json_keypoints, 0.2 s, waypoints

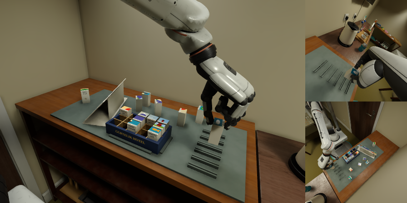R 530 -269 172, 4 2 -100, 8 -100 -2, 11, tips 22 43 176, 22 90 177, 9 62 90, -14 58 80, -31 59 72. Base. Camera 80 -277 436, 79 40 -46, 47 -88 5
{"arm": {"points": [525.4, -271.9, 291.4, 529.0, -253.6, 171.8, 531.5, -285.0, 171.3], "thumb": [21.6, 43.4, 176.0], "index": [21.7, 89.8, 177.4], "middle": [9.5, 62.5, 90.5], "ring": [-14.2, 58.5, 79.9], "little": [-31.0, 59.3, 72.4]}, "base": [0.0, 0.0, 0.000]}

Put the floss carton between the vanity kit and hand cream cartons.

{"arm": {"points": [515.1, -236.1, 287.3, 522.6, -221.9, 168.0, 518.7, -241.5, 167.1], "thumb": [22.3, 51.4, 173.8], "index": [22.7, 82.4, 175.4], "middle": [9.5, 63.9, 89.3], "ring": [-14.7, 60.3, 79.7], "little": [-30.4, 59.1, 72.7]}, "base": [-0.1, -0.4, 0.000]}
